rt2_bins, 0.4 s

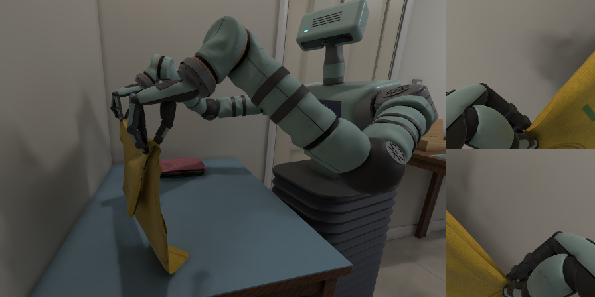R 708 -192 285, 20 2 -98, 98 8 20, 0, tips 13 30 105, 18 40 105, 2 40 104. L 677 188 285, 20 0 -98, -98 1 -20, 0, tips 13 -30 105, 19 -42 106, 4 -41 105. Base. Camera 714 542 371, -41 -88 -25, -91 42 4

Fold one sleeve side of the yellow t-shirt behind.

0 154 140 163 128 121 142 255 128 128 128 128 128 128 128 128 128 134 138 163 127 121 136 255 128 128 128 128 128 128 128 128 128 128 128 128
